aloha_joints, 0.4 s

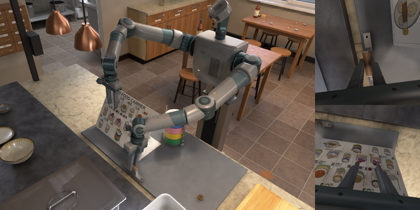R joints 112 32 -123 81 -68 73 39, 705 -259 250, 0 0 -100, 1 -100 0, 49. L joints 78 2 -91 40 -105 70 -51, 831 47 61, 21 0 -98, -98 1 -21, 19. Torso joints 820. Base. Camera 1393 709 1102, -60 -54 -59, -69 72 4
[1.360, 0.043, -1.590, 0.694, -1.827, 1.224, -0.884, 0.15, 1.952, 0.560, -2.147, 1.409, -1.185, 1.278, 0.689, 0.38, 0.820, 0.000, 0.000, 0.000]

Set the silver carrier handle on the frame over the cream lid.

[1.486, 0.168, -1.572, 1.024, -1.800, 1.376, -0.703, 0.07, 1.953, 0.561, -2.147, 1.411, -1.186, 1.277, 0.689, 0.38, 0.820, 0.000, 0.000, 0.000]
